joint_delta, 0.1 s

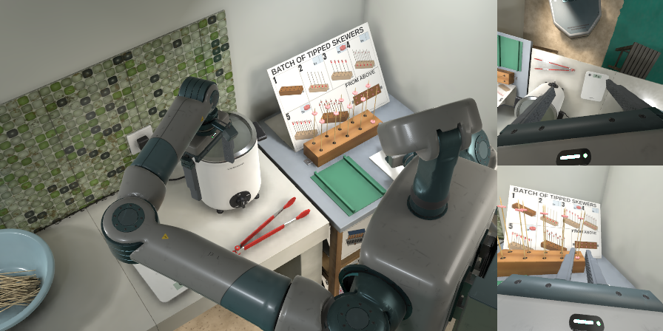R joints -31 21 26 101 105 20 108, 395 -693 109, 78 -62 -8, -63 -78 0, 26. L joints 97 11 -84 92 -82 97 -98, 577 -38 411, 0 0 -100, 0 100 0, 128. Torso joints 813. Base. Camera -108 695 1518, 42 -53 -74, -83 -55 -8

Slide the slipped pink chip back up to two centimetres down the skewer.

R507501482509515507478500 L500500500501500500501500 B500495492
